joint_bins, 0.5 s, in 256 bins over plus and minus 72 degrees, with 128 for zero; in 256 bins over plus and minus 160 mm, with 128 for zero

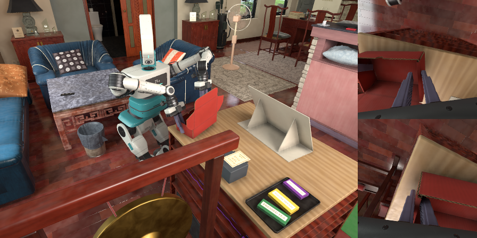R joints 129 31 -124 116 -93 60 -95, 505 -127 885, 46 2 -89, 3 100 4, 12. L joints 124 29 -106 95 -68 77 -116, 501 82 969, 23 -14 -96, -1 99 -14, 23. Torso joints 231. Base. Camera 1247 -996 1680, -57 63 -53, 74 67 0

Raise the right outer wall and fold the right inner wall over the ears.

129 137 125 131 125 126 129 49 127 126 127 119 130 137 122 70 129 128 128 128
